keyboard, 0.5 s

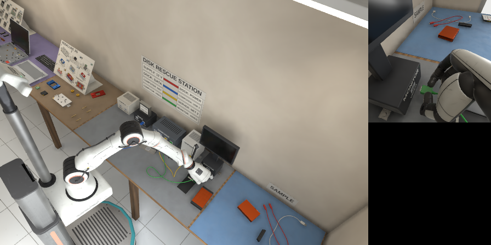R 303 1515 950, 25 86 44, 77 10 -64, 6, tips 24 45 155, 25 81 158, 9 64 88, -14 62 79, -31 60 71. Base. Camera 1550, 8 73 68, 99 -11 0

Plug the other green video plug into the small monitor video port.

> d7 f1 w11 e1 j1 x6 thumb 1 6 -4 index 1 -5 -4 ring -1 0 -2 little -1 0 -1
